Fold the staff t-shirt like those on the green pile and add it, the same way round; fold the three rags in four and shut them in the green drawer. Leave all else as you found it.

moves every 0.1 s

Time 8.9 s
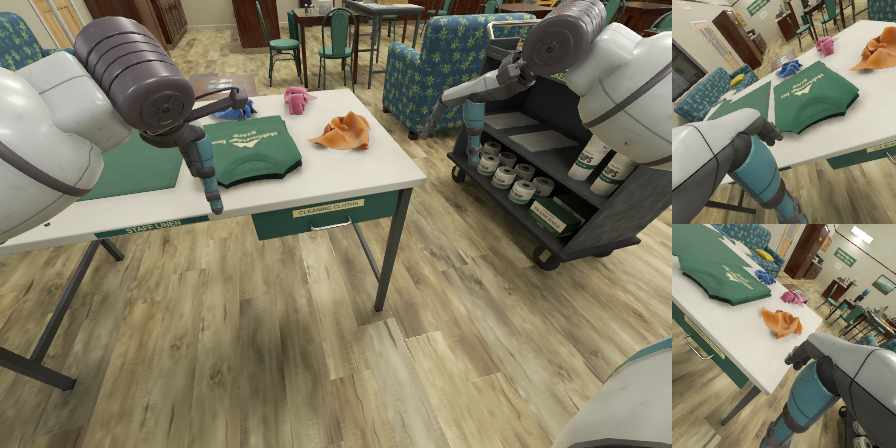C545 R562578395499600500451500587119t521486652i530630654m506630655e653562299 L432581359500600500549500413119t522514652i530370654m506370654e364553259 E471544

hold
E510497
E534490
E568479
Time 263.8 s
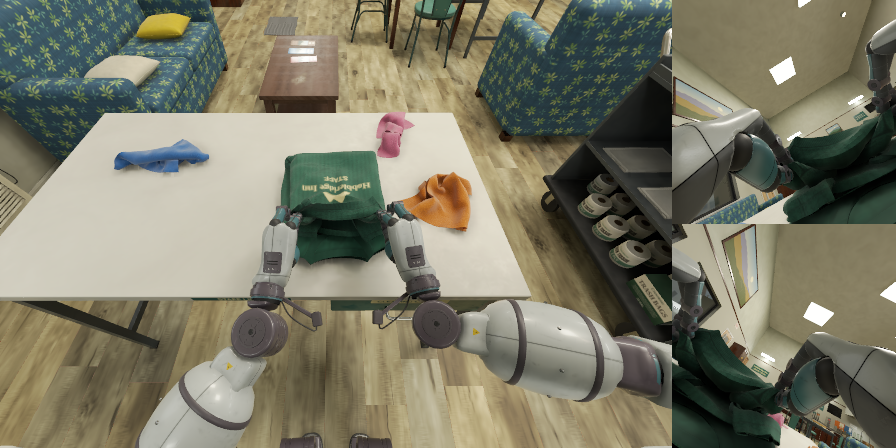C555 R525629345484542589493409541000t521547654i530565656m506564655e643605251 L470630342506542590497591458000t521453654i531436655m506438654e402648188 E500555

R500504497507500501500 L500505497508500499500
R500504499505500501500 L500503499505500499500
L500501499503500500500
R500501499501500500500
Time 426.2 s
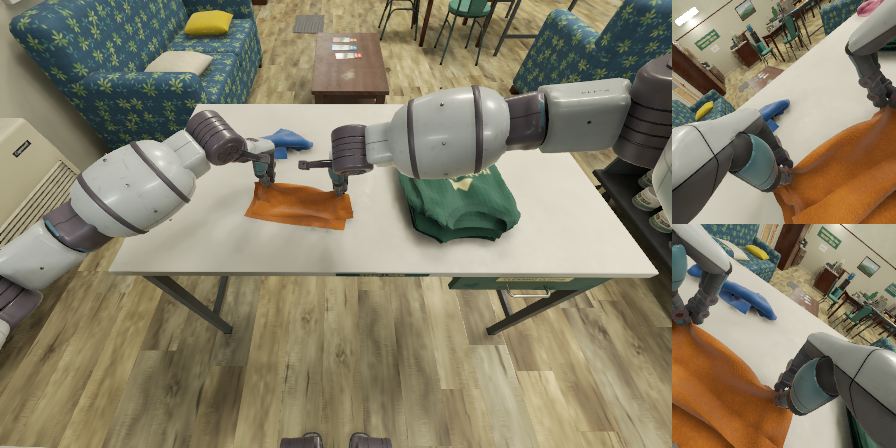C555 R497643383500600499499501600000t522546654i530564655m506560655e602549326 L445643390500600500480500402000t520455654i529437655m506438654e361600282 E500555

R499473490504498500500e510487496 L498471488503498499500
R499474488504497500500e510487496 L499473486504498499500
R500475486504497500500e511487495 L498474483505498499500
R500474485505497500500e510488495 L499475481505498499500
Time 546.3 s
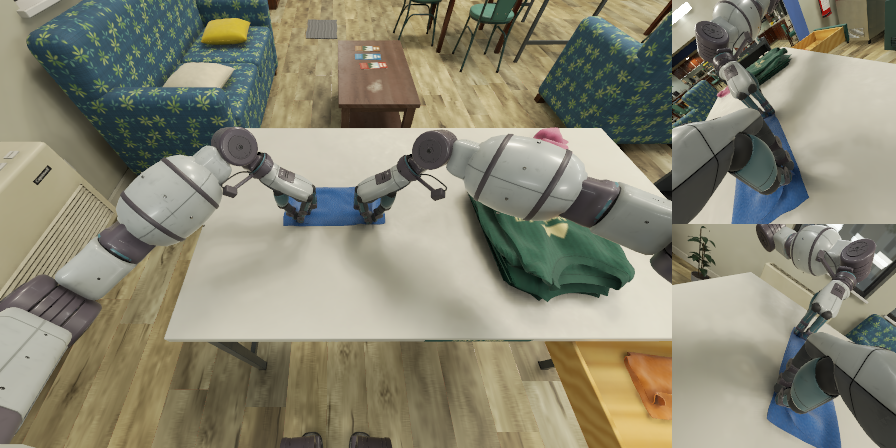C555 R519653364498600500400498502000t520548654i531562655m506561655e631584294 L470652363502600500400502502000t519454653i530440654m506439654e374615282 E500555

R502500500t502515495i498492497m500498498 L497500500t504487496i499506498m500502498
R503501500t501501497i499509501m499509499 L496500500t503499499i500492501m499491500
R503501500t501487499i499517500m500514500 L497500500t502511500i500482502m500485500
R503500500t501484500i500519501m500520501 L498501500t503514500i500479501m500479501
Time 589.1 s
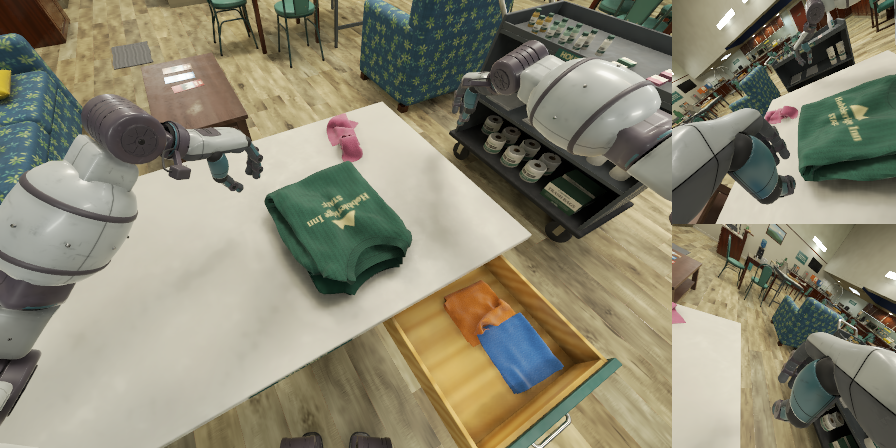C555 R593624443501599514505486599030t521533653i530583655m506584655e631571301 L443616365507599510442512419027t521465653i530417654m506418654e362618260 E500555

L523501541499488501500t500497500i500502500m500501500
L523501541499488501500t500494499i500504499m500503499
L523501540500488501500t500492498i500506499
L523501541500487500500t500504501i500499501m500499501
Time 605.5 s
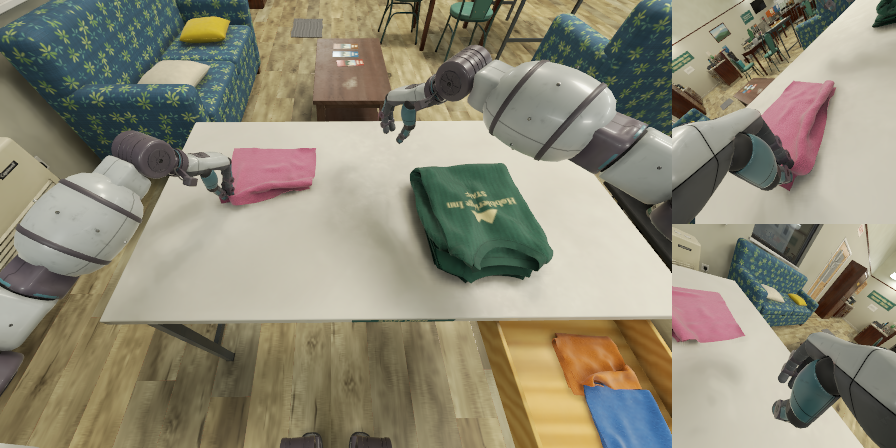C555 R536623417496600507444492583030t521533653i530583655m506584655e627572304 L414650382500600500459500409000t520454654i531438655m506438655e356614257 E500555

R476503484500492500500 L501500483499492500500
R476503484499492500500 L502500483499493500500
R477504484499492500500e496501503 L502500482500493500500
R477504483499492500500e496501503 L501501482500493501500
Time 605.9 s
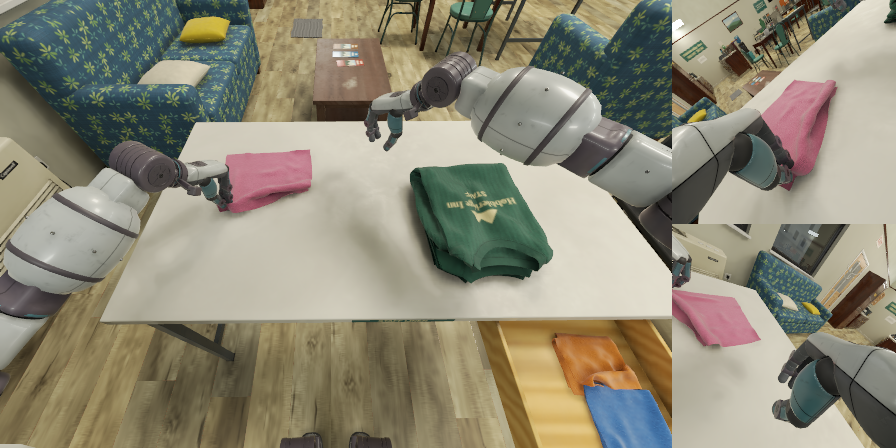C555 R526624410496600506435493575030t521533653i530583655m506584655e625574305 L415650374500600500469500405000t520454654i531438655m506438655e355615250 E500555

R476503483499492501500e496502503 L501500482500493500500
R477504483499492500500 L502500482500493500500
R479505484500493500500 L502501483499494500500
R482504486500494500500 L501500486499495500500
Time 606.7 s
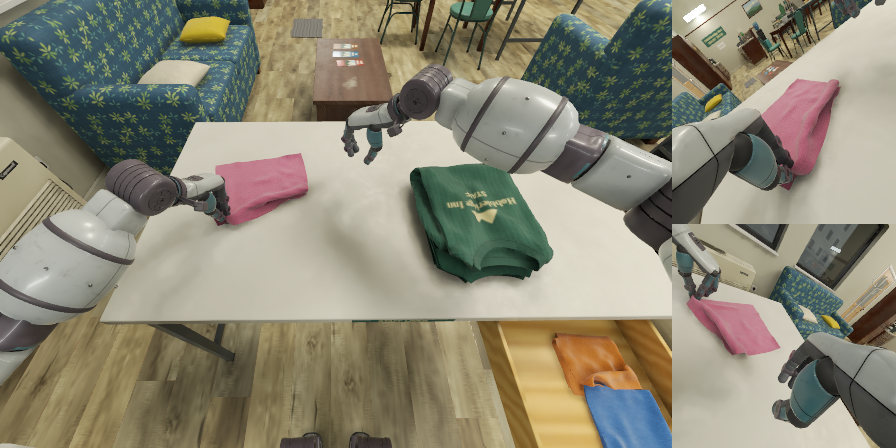C555 R512627399495600505423493563030t521533653i530583655m506584655e622576306 L416650364500600500483500401000t520454654i531438655m506438655e353616241 E500555

hold
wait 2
L500500499t503481493i498510496m500504497
L500501497t502493497i499495501m500494499
L500501496t501508499i499485501m500490498
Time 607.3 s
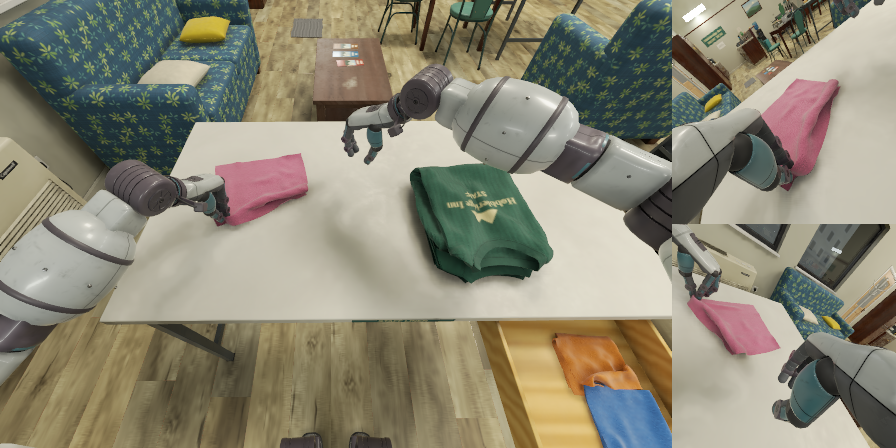C555 R512627399495600505423493563030t521533653i530583655m506584655e622576306 L416650363500600500483500401000t519454654i530438655m506437654e353616241 E500555

L500500496t502512499i500485500m500483500
L499500497t502515500i500481499
L499501497t501508500i500489499m500489501
hold
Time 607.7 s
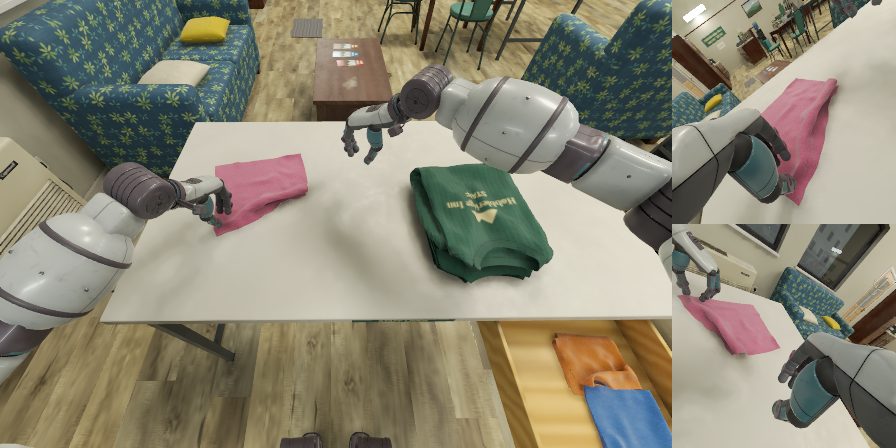C555 R512627399495600505423493563030t521533653i530583655m506584655e622576306 L416650361500600500483500401027t522467653i530419655m506420654e352616239 E500555

hold
hold
hold
L500491500
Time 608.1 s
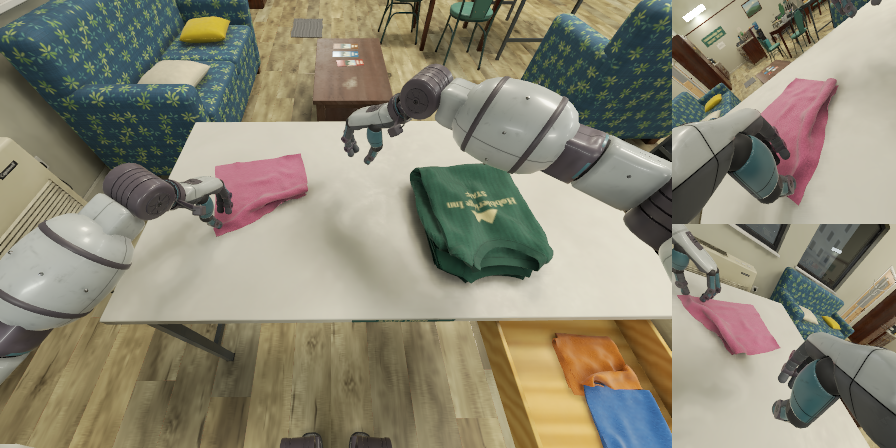C555 R512627399495600505423493563030t521533653i530583655m506584655e622576306 L416650361500600500483500401029t522467653i530418655m506417654e352615239 E500555

L500482500
L500476501500505500500t499500500
L501477501500510500500
L501479504500514501500
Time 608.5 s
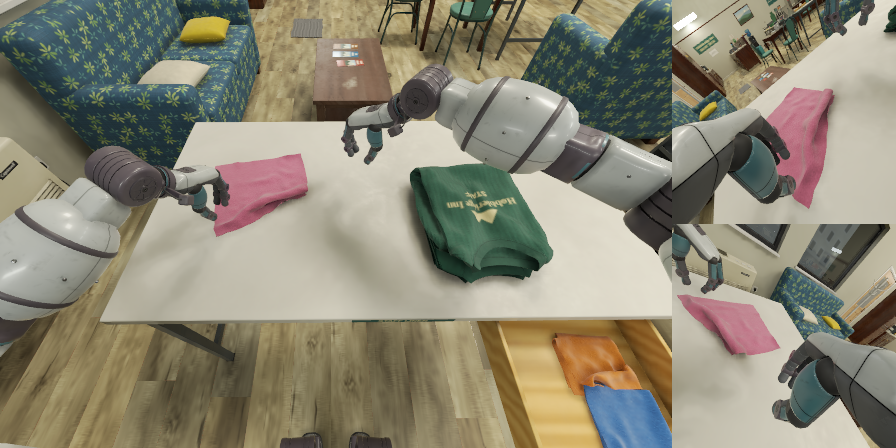C555 R512627399495600505423493563030t521533653i530583655m506584655e622576306 L416640362500600500474500403029t521467653i530418655m506417654e349611242 E500555

L503483507500516500500
L505485511500517500500
L506486513500517500500
L506489516500517499500
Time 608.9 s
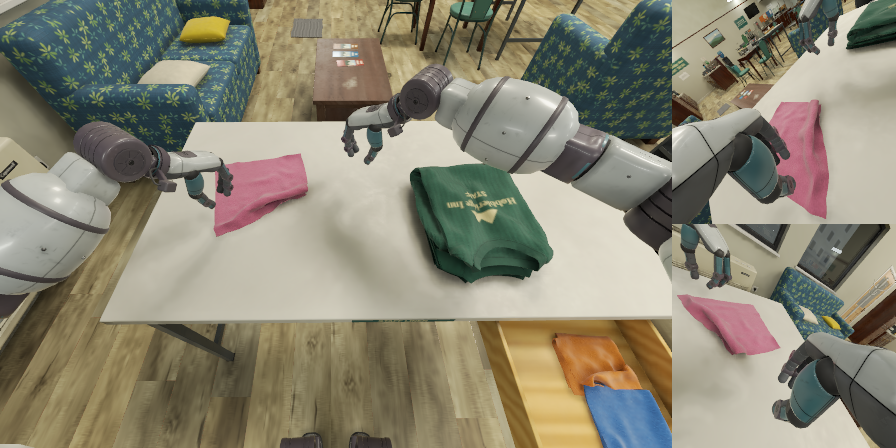C555 R512627399495600505423493563030t521533653i530583655m506584655e622576306 L418634366499600500450500413029t521467653i530418655m506417654e348606249 E500555

L507492518499516499500
L508494518500515500500
L508496517500513500500
L507498514500510500500
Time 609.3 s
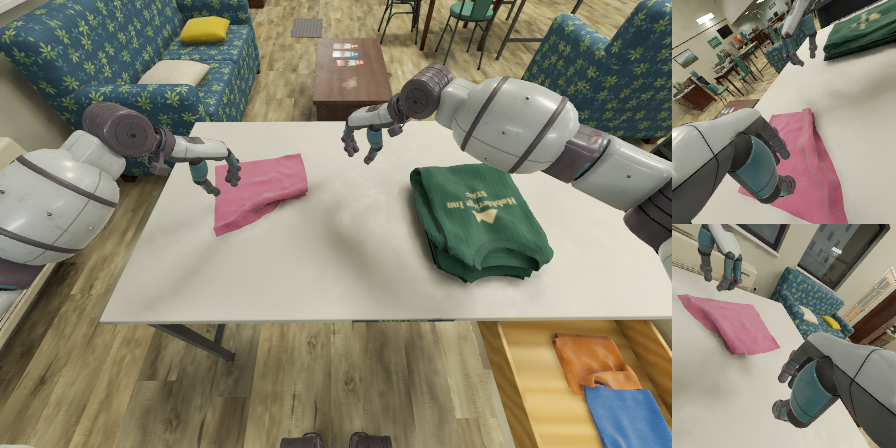C555 R512627399495600505423493563030t521533653i530583655m506584655e622576306 L421632374500600500433500426029t521467653i530418655m506417654e351605259 E500555

L505498510500507500500
L502499505
hold
hold
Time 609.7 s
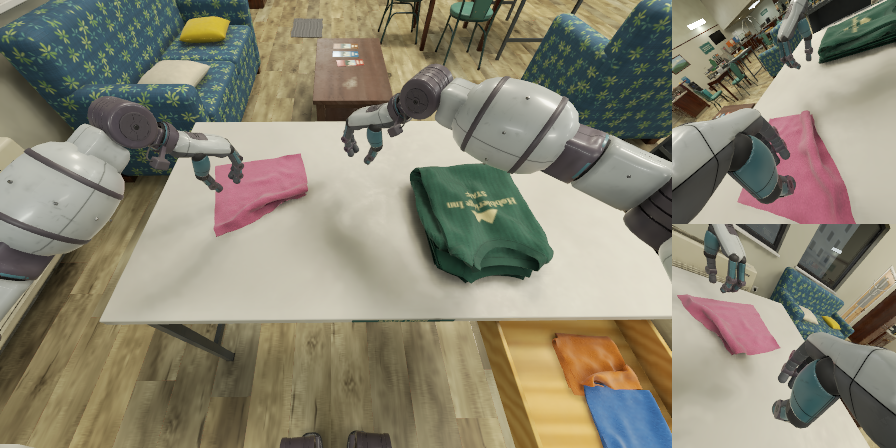C555 R512627399495600505423493563030t521533653i530583655m506584655e622576306 L422632376499600500430500429029t521467653i530418655m506417654e353605263 E500555

hold
hold
B503504500
B507511501
B511518501
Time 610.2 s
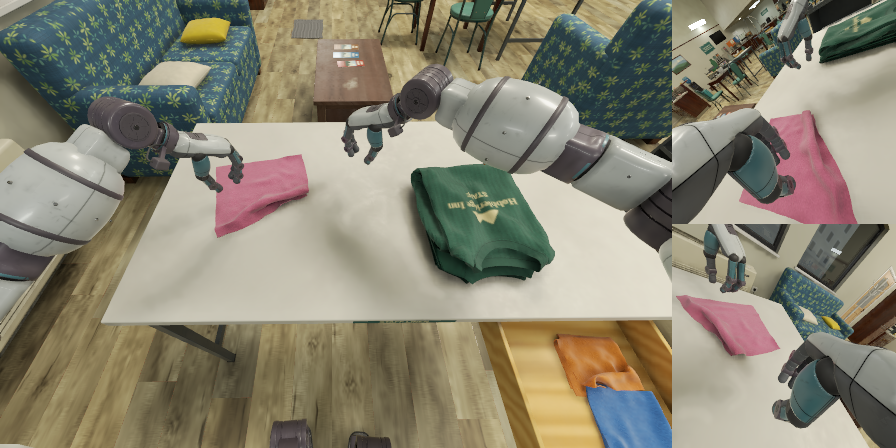C555 R512627400494600505423493563030t521533653i530583655m506584655e621576307 L422631376499600500430500428029t521467653i530418655m506417654e351606263 E500555

B515524502
B519529502
B521533502
B521534502
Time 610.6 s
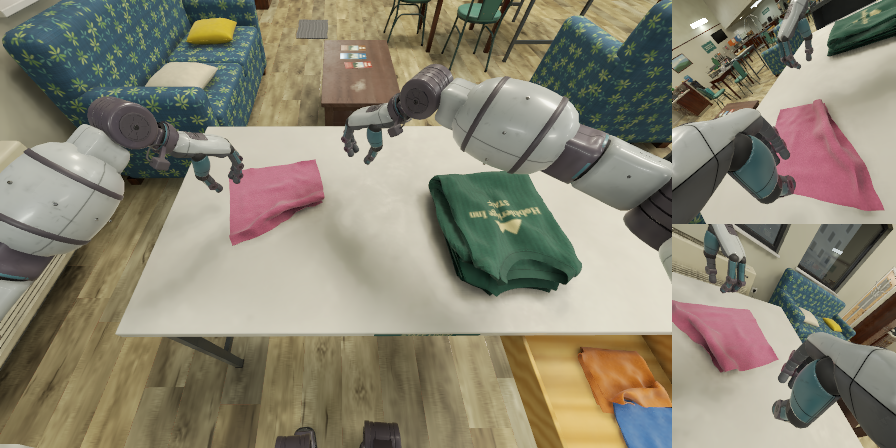C555 R512627399495600505423493563030t521533653i530583655m506584655e622576306 L422632376499600500430500428029t521467653i530418655m506417654e353605263 E500555

B520532502
B518529502
B516525501
B512519501
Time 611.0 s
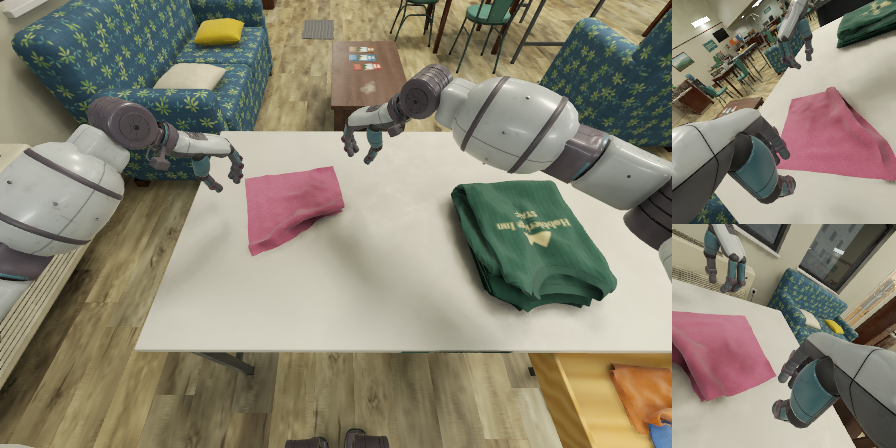C555 R512627399495600504423493563030t521533653i530583655m506584655e622576306 L422632376500600500430500428029t521467653i530418655m506417654e353605262 E500555

B508512501
B503505500
hold
hold
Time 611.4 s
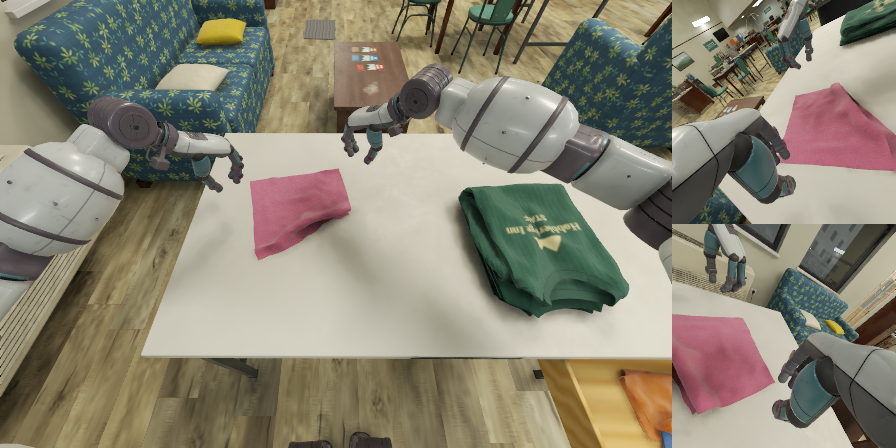C555 R512627399495600504423493563030t521533653i530583655m506584655e622576306 L422632376500600500430500428029t521467653i530418655m506417654e353605262 E500555

hold
hold
hold
R496500503500496500500t500501500i500499500m500499500 L502500506500503500500
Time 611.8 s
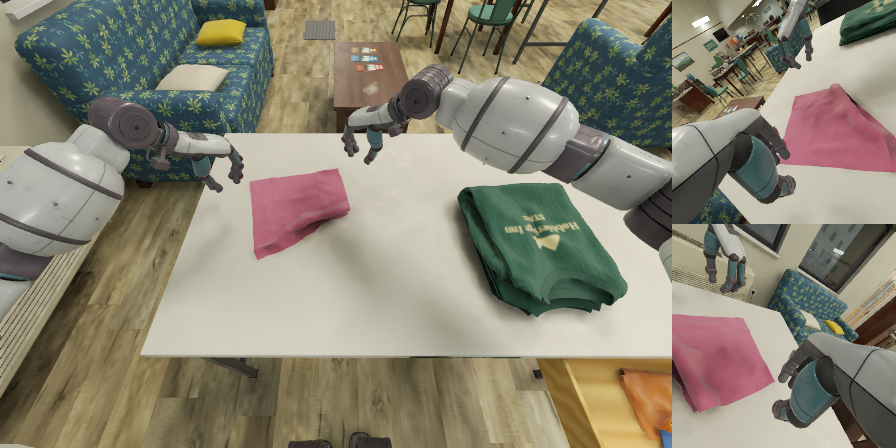C555 R512627399495600505423493563030t521533653i530583655m506584655e622576306 L422632376499600500430500428029t521467653i530418655m506417654e353605263 E500555

R493500504500492500500 L505500511500506500500
R489501507500487499500 L508500517500509500500
R487504509499484499500 L508501521500512499500
R485504510499483499500 L509502522500513499500
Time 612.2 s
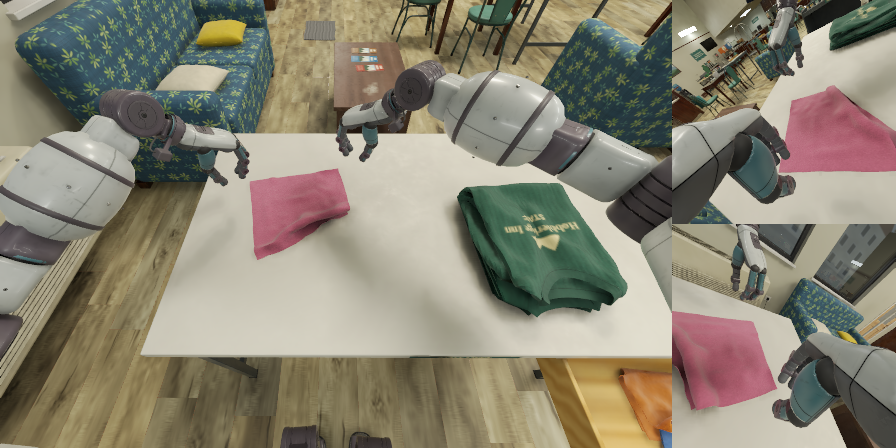C555 R507627402495600503413494549029t521533653i530582655m506583655e616576311 L425632382500600500421500438029t521467653i530418655m506417654e357606271 E500555

R486506509499483499500 L508504520501512499500
R486506507500483499500 L508504517501512500500
R487507507500483499500 L508504516500513500500
R488508507500483499500 L507504516500513500500
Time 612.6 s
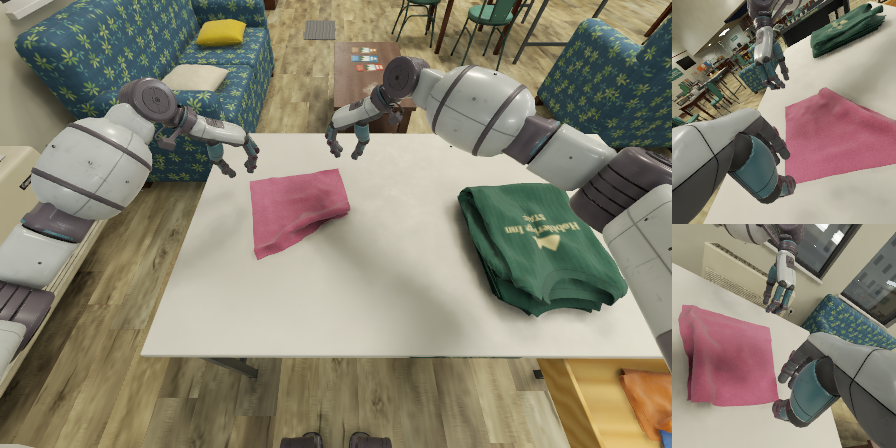C555 R502630405496600502403495525028t521533653i530582655m506583655e605578317 L428633390501600500411501454029t521467653i530418655m506417654e364606281 E500555

R488510507499483499500 L506507515500512499500
R488512506499483499500e471500514 L505508513500512499500
R488512506500483499500 L505508511501512500500
R489513506500483498500 L505508510501512500500
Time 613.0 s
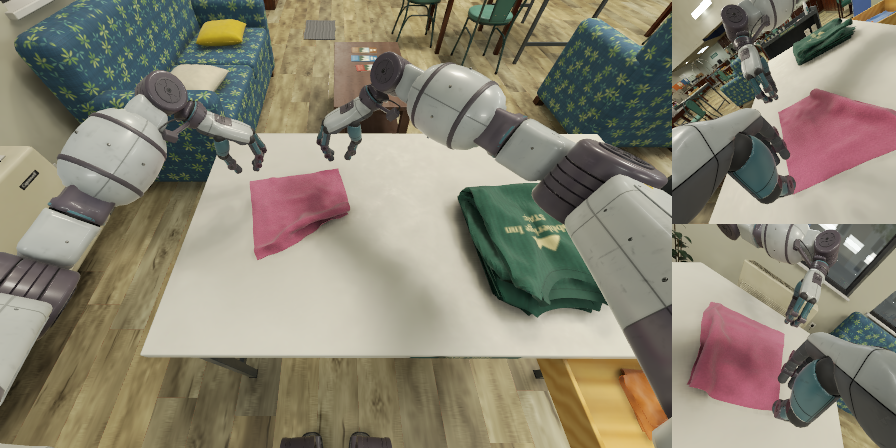C555 R497635408496600500400496499028t521533653i530582655m506583655e593579323 L431637396502600500404502471029t521467653i530418655m506417654e371605289 E500555

R490515504500484498500 L505511508500512500500
R491519504500490499500 L504515508500508500500
R492523503500496500500 L503521506
R494521502 L502519503
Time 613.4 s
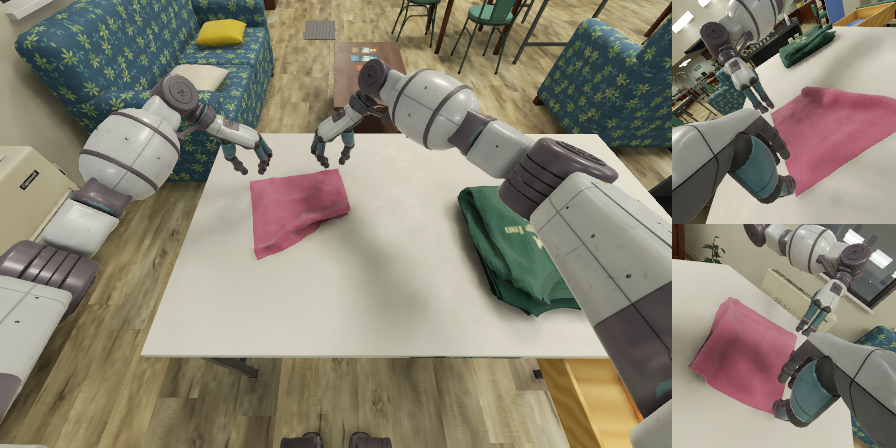C555 R492643409497600499401497483028t521533653i530582655m506583655e581582326 L433644399502600500402502483029t521467653i530418655m506417654e376606293 E500555

R497514501 L502513501
R499507500 L501506500
R500503500 L500503500
hold
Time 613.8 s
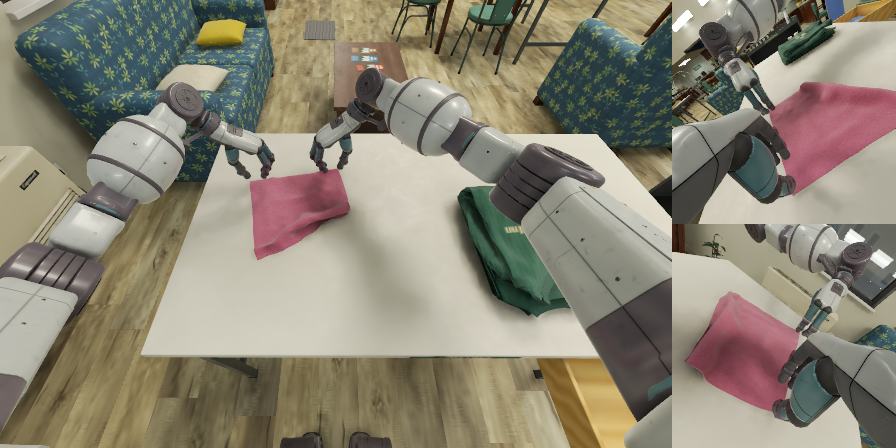C555 R491647410497600500401497483028t521533653i530582655m506583655e579584326 L433647400502600500402502483029t521467653i530418655m506417654e377607294 E500555

hold
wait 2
R501500500
L501500500
R501500500
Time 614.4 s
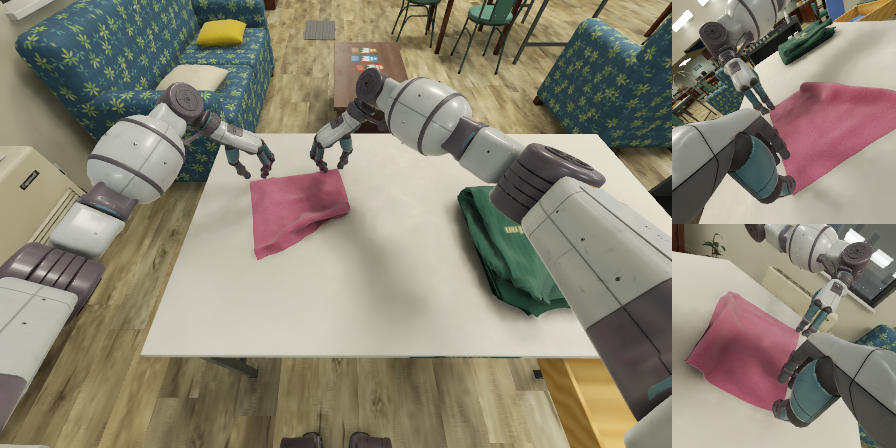C555 R492647410497600500401497483028t521533653i530582655m506583655e580584326 L433647400502600500402502483029t521467653i530418655m506417654e377607293 E500555

hold
hold
hold
R499502499 L500502499
R499504499 L500504498
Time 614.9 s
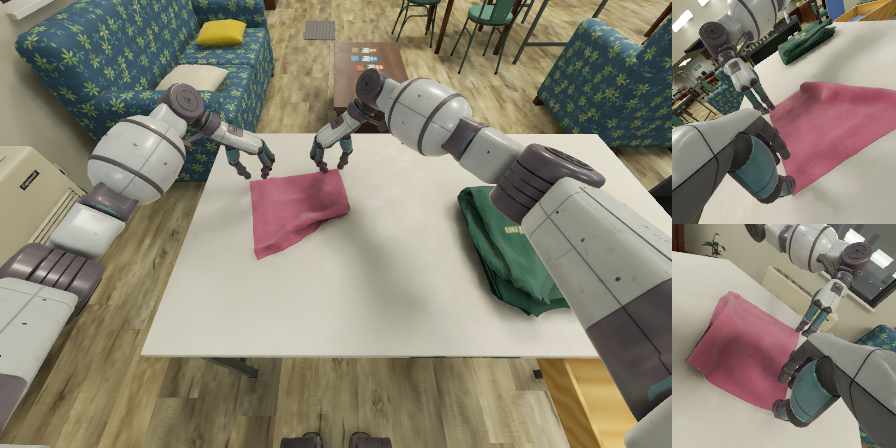C555 R492648410497600500401497483028t521533653i530582655m506583655e580584326 L433648400502600500402502483029t521467653i530418655m506417654e377607293 E500555

R498507500 L501508497
R498508500 L501509497
R498509499e498501501 L501509497
R498508499 L500507497
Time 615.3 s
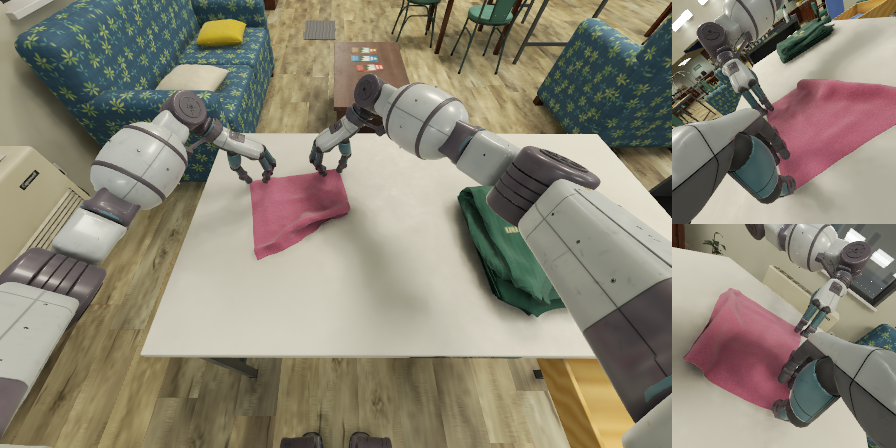C555 R491651409498600500401498483028t521533653i530582655m506583655e579585326 L434651398502600500402502483029t521467653i530418655m506417654e377609292 E500555

R499505500 L500506498
R499503500 L500504498
L501502499
hold
hold
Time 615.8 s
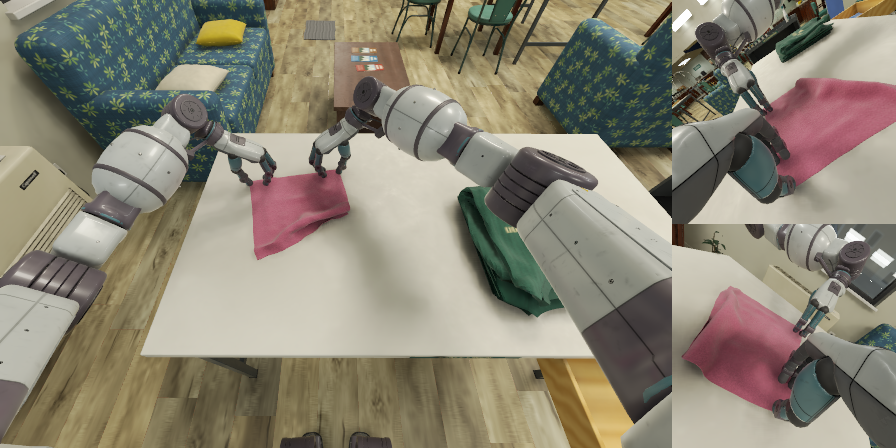C555 R490652409498600500401497483028t521533653i530582655m506583655e578585326 L434653398502600500402502483029t521467653i530418655m506417654e377609291 E500555

R500501500
hold
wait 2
R500501500 L500501500
R500502500 L500503500
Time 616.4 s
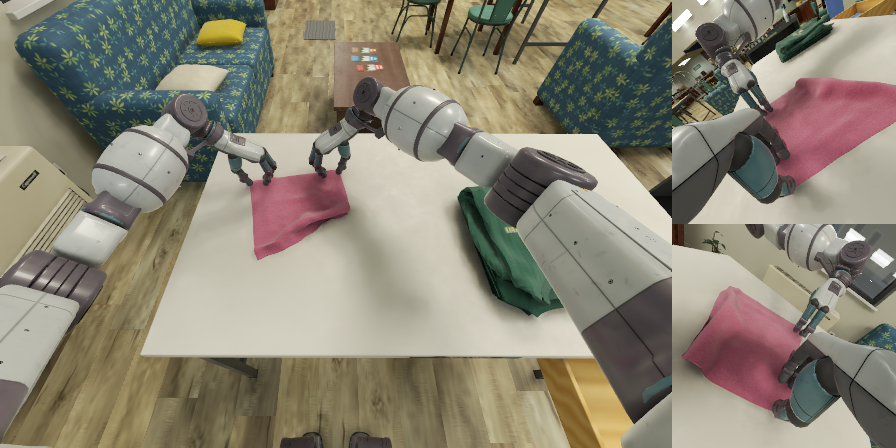C555 R490652410497600500401497483028t521533653i530582655m506583655e578585326 L434653398502600500402502483029t521467653i530418655m506417654e377609291 E500555

R500503500 L500504500
R500504500 L500504500
R500505500 L500504500
L500505500
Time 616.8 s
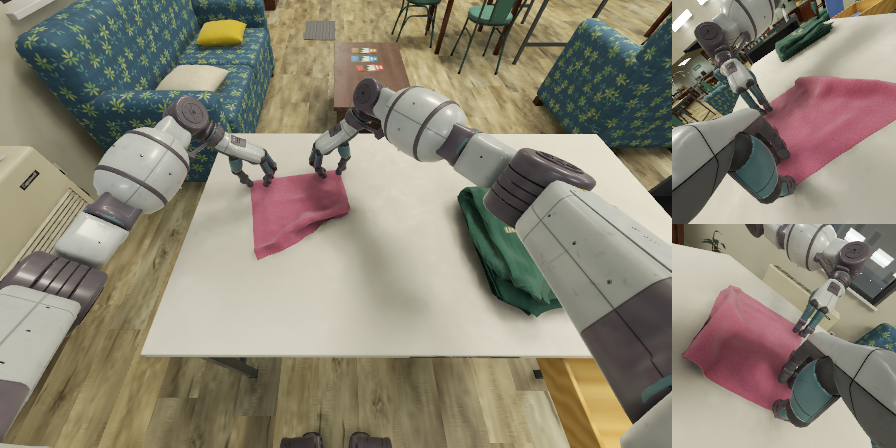C555 R491653410498600500401498483028t521534653i530582655m506583655e578586326 L434654398502600500402502483029t521467653i530418655m506417654e378610291 E500555

R500504500
Ri500499500m500498500 L500505501t501499500i500501500m500501500
R499504500t501504500i500496500m500495500 L501505501t501496500i500504500m500504500
R497504500t501505500i500495500m500494500 L502504501t501495500i500505500m500505500
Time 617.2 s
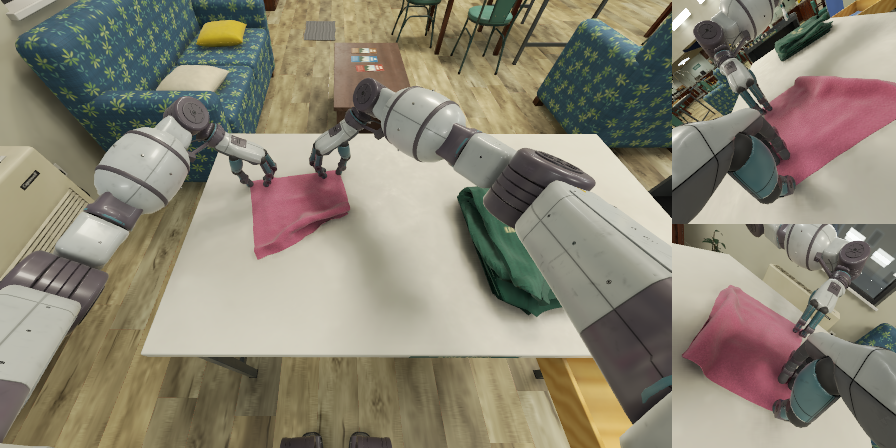C555 R490653410498600500401498483027t521534653i530581655m506581655e577586326 L434654398501600500402502483027t521466653i530419655m506418654e378610292 E500555

R496504500i500495500m500494500 L503504501500501499500i500505500m500505500
R496504500t500506500i500495500m500494500 L503504501t500496500i500505500m500505500
R496504500t500506500i500495500m500494500 L503504501t500496500i500505500m500505500
R496504500t500506500i500495500m500494500 L504504501t500496500i500505500m500505500
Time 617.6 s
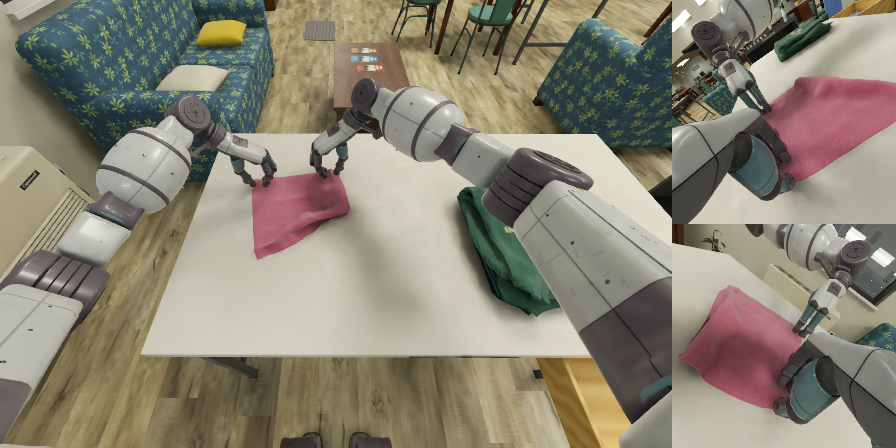C555 R489653410498600500401498483016t521537654i530575655m506573655e577586326 L435654398502600501401502483016t521461653i530425655m506425655e378610292 E500555

R496504499t500507500i500495500m500494500 L504504501t500496500i500505500m500505500
R496504499t500508500i500494500m500494500 L503504502t500496500i500506500m500505500
R496504500t500508499i500494500m500494500 L503504501t500496500i500506500m500505500
R497505500t500509499i500494500m500494500 L504504501t500496500i500506500m500505500
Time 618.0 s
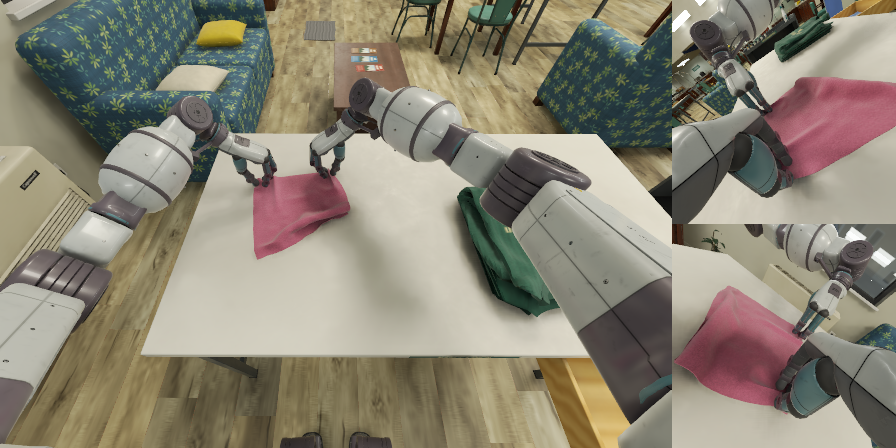C555 R488653409498600500401498483003t521543654i530568655m506566655e576586326 L436654398502600501401502483005t521457653i530432655m506431655e379610292 E500555

R498504500t500508499i500494500m500494500 Lt500496500i500506500m500505500
R499504500t500507499i500494499 Lt501495500i500506499m500505500
Rt501509499m500497499 Li500505499m500506500
Rt501510497i499494498m500497498 Lt500495500
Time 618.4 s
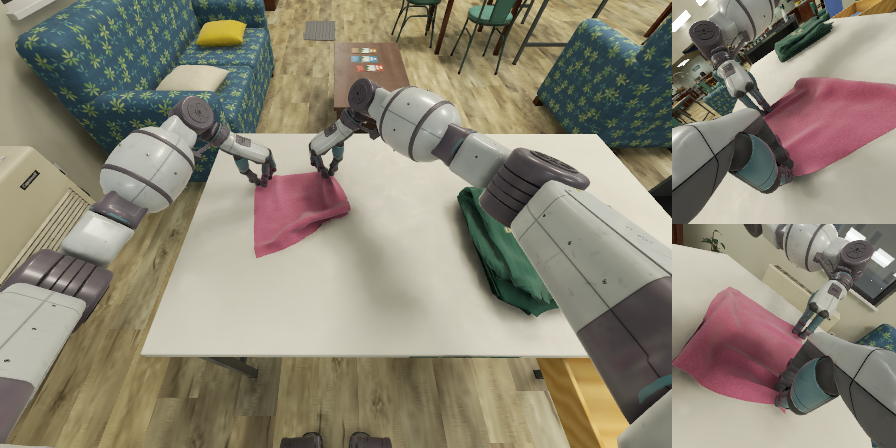C555 R487653409498600500401498483000t521545655i530564655m506562655e576586326 L437654398502600501401502483000t521453653i530438655m506436655e379610292 E500555

Rt502516495i499490496m500495497 L500505500t500495500
Rt502522492i499485494m501493496 Lt500494500
Lt501496499i500504499
Lt501489496i499508497m500505497
